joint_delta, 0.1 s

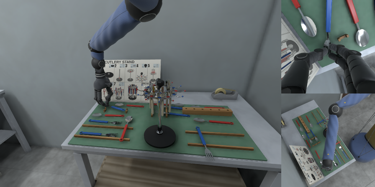R joints 73 5 -105 57 -67 -6 -6, 855 56 39, 0 0 -100, -86 51 0, 2, tips 0 -12 176, 15 12 179, -15 12 178. Torso joints 896. Base. Camera 76 -320 504, 88 16 -44, 15 -99 -5

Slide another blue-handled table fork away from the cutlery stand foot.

R497498498495503500497498t500510496i500490496m500493497 B500500500
